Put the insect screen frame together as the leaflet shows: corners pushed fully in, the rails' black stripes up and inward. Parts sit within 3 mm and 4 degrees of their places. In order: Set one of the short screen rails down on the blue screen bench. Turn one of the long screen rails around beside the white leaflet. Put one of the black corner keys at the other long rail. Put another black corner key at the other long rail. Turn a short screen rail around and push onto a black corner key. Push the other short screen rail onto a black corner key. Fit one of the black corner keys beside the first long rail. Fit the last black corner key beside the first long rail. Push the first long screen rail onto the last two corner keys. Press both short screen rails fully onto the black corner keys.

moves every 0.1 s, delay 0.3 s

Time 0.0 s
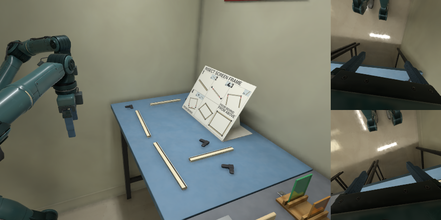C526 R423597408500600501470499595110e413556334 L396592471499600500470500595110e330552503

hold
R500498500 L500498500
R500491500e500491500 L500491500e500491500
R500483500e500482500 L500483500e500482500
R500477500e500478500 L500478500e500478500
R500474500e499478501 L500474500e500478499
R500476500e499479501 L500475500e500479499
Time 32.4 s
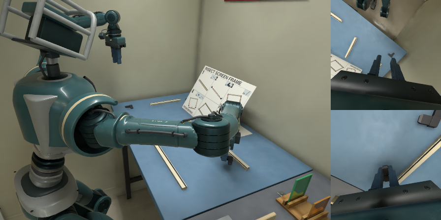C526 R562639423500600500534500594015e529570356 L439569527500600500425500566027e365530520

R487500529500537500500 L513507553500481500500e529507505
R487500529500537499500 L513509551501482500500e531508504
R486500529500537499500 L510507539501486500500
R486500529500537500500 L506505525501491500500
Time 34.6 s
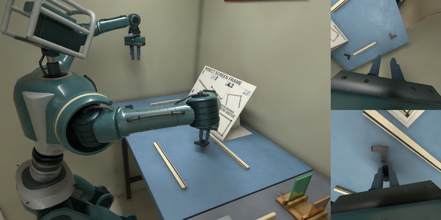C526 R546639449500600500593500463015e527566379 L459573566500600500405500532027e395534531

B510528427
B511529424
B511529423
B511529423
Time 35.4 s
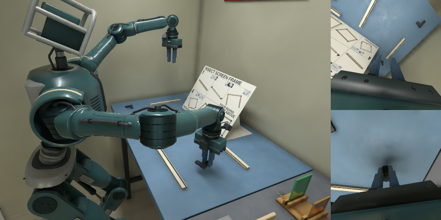C526 R543639411500600500568500427015e496566355 L513573554500600500428500569027e441534549

B507520446
B506517454
B505514463
B503511473
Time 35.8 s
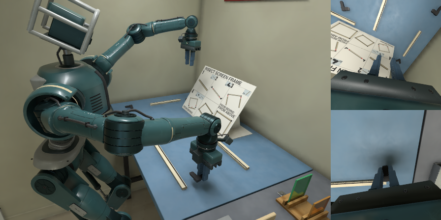C526 R536639394500600500551500414015e478566349 L536573539500600500444499583027e465534550

B502507483
hold
hold
hold
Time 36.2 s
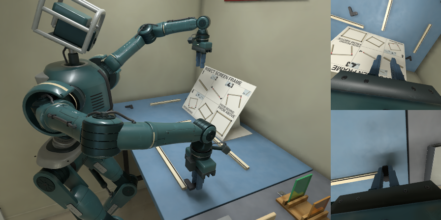C526 R530639385500600500541500409015e467566348 L548573530500600500454499589027e478534548

hold
hold
hold
L499500511500497500500
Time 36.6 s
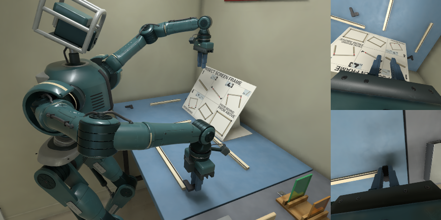C526 R530639384500600500540500408015e466566348 L549573528500600500455500589027e479534548

L499500524500494500500
L499500537499490500500e496509518
L498500546500487500500
L498500551500486500500
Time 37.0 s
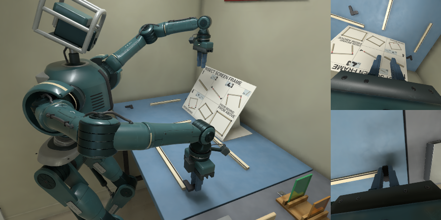C526 R530639384500600500540500408015e466566348 L549573532500600500452500588027e479535549

L498499551500487500500
L498502550500487500500
L498506549501487500500
L498516545501488500500
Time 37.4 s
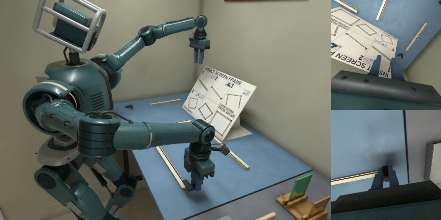C526 R530639384500600500540500408015e466566348 L547573552500600500436500577027e476538557

L498528539500489500500
L499537533500491500500
L499541528500492500500e496523518
L499543524501493500500
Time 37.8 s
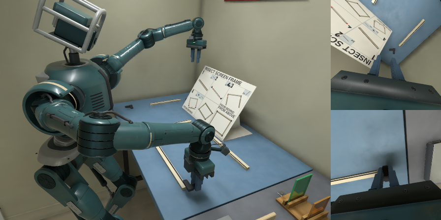C526 R530639384500600500540500408015e466566348 L546578573500600500423500563027e475543562

L499545521501494499500
L499546519500495499500
L499546519500495500500
L500547518500496500500
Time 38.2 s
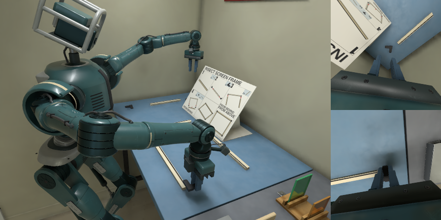C526 R530639384500600500540500408015e466566348 L545597585500600500416500554027e473553570

L500547516500496500500
L499547514500496500500
L499546513500496499500
L500536510500497499500
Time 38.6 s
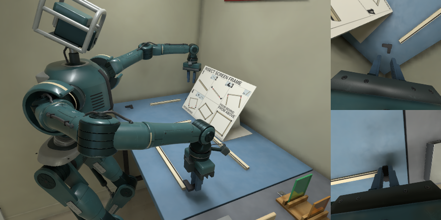C526 R530639384500600500540500408015e466566348 L544618593500600500412500548027e472562574

L500523507500498500500
L500511503
hold
hold
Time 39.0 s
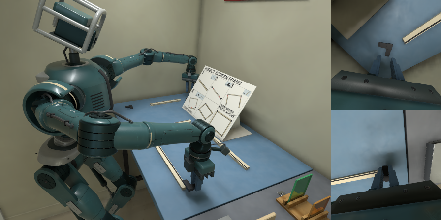C526 R530639384500600500540500408015e466566348 L544636598500600500410500543027e473570575

hold
L500500500
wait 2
L498506500
L495513499
L496516500
L499516500
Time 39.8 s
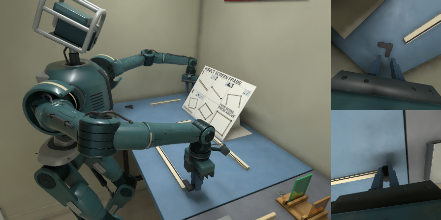C526 R530639384500600500540500408015e466566348 L544638599500600500410500543027e474572574

L501515499
L500513500
L500510500
L500507500
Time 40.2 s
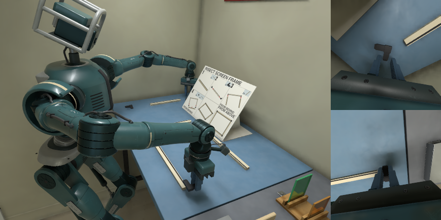C526 R530639384500600500540500408015e466566348 L542644598500600500410500543027e473574575

L500504500
hold
hold
hold
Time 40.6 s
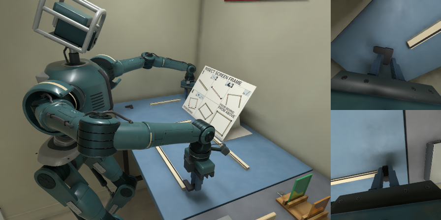C526 R530639384500600500540500408015e466566348 L543648598500600500410500543027e474576575

hold
L500501501
L500501501500500500473
L500500501
L500500500
hold
L500499500
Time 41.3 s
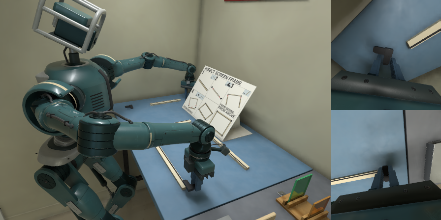C526 R530639384500600500540500408015e466566348 L542648598500600500410499543022e474576575

L500494500
L500487500
L500479500
L500476500e498488501
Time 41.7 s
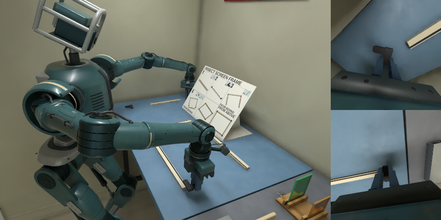C526 R530639384500600500540500408015e466566348 L542648598500600500410500543015e474576575

L500484500
hold
hold
hold
